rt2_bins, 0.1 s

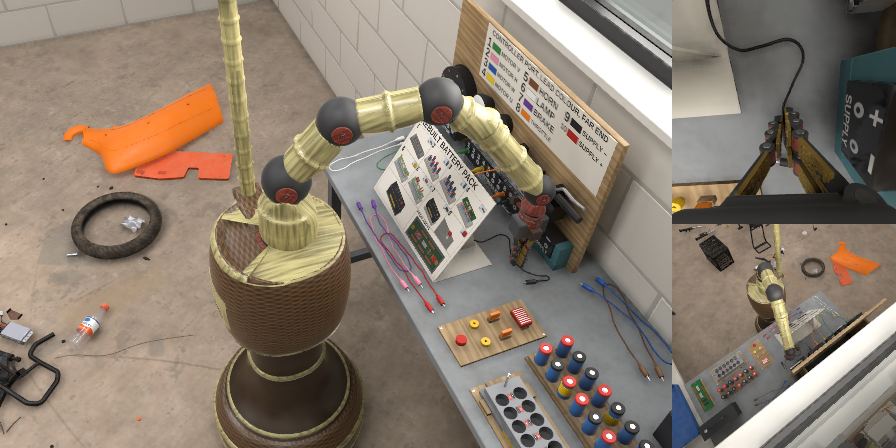R 654 -213 18, -1 0 -100, 100 -4 -1, 3. Base. Camera -317 -1193 1483, 26 64 -72, 93 -37 1

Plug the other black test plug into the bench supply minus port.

0 128 126 128 128 128 137 255 128 128 128
